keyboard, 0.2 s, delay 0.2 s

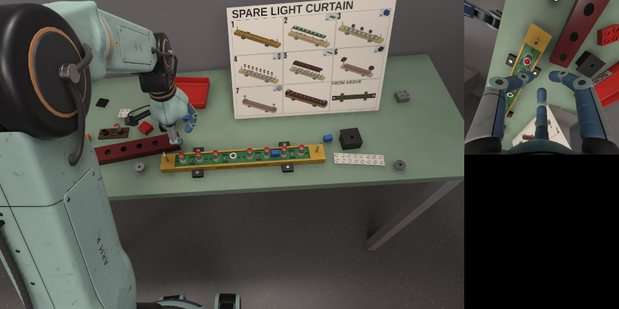R -180 623 458, 1 100 0, -3 0 100, 29, tips 0 -22 147, 19 11 147, -19 11 147. Base. Camera 722, -6 85 53, 100 7 0

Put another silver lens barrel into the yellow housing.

> a43 f1 w17
